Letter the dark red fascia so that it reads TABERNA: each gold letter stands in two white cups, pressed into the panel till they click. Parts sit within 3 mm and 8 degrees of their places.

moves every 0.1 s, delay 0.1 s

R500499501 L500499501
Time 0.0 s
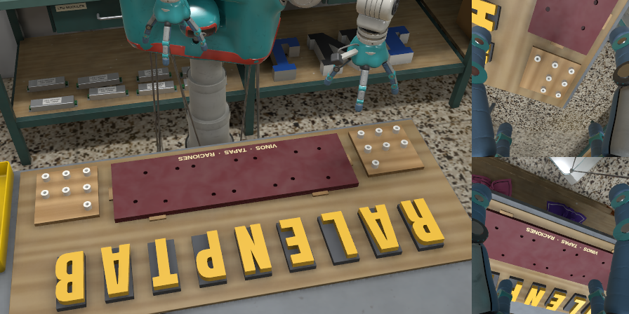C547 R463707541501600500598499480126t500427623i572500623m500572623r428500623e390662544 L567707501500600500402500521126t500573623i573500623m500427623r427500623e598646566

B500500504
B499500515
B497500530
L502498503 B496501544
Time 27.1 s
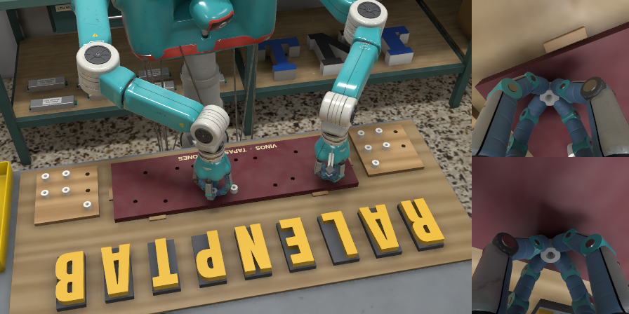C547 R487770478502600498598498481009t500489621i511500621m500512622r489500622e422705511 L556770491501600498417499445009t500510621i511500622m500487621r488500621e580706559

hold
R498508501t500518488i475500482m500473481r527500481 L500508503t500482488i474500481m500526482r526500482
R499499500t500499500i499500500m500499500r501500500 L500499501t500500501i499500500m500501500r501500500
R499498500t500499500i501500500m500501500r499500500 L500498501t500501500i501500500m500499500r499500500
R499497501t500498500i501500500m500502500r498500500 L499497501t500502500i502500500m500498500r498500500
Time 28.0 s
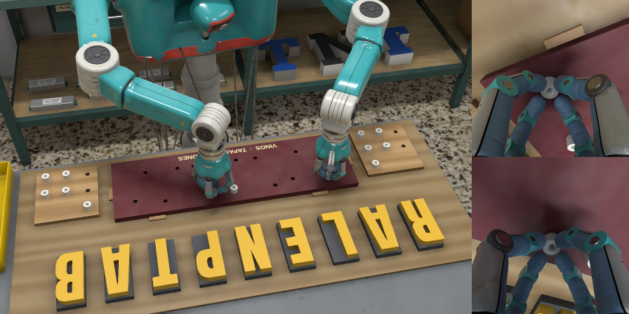C547 R486765477500600500598500481018t500484621i515500621m500516622r485500622e421701510 L556765491501600500416501445020t500516622i516500623m500483622r484500622e581703559

R472481498t500498501i503500501m500503501 L512482514
R459490496t500497502i503500502m500503501r497500501e462491496 L520487522m500500501
R452496495i503500501 L524493526
R451498496t500498501r498500500 L525497527500500501500
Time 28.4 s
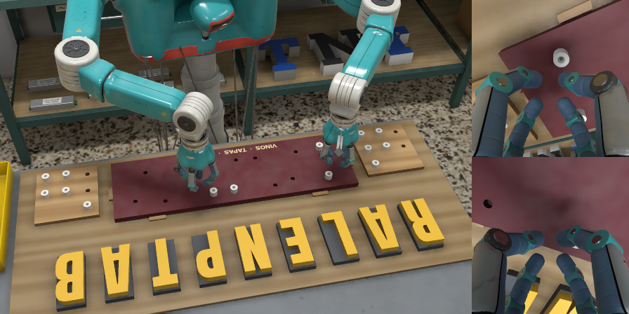C547 R472758475500600499598500481023t500482622i518500623m500519623r482500623e405697508 L563758498501600500416501445026t500519623i520500623m500480623r481500623e592699566

R451500496r499500500 L525499527
R452499495 L525499527
R452499495 L525499527
R451499495501501500500 L525500527
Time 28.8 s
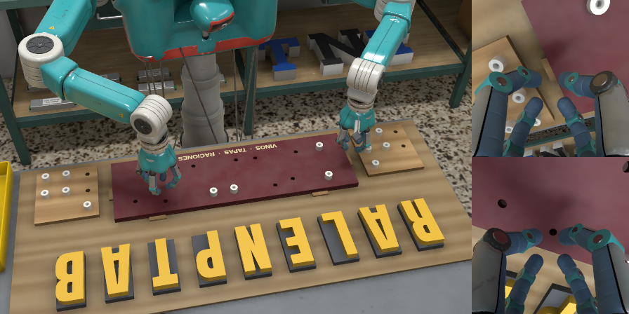C547 R451758473500600499598500481025t500480623i519500623m500519623r481500623e386697511 L574758510500600500416500445026t500520623i520500623m500480623r481500623e603698578

R451499495e467494511 L525500526
R452499495 L526499526
R452499496 L526499527
R453499496 L524499526e514491527
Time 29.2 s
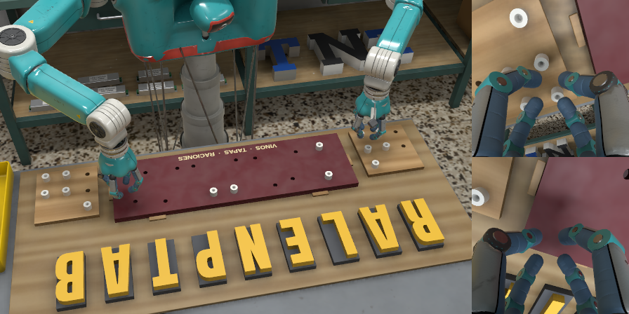C547 R429759470500600500598500480025t500480623i519500623m500519623r481500623e372695517 L585759521500600500416500445026t500520623i520500623m500480623r481500623e611696591

R458499496 L521499523
R465499496 L518499519
R480499498 L510499512
hold
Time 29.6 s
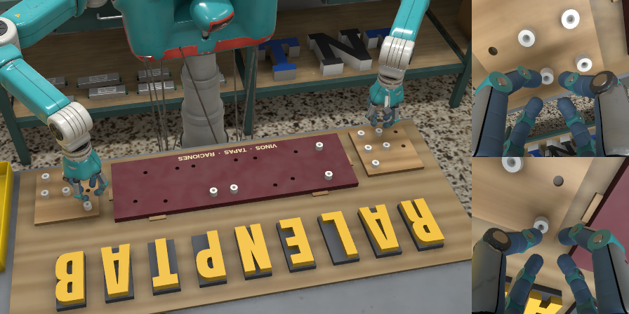C547 R412759468500600500598500480025t500480623i519500623m500519623r481500623e364694521 L594759531500600500417500445026t500520623i520500623m500480623r481500623e615694599

hold
L500499500
hold
hold
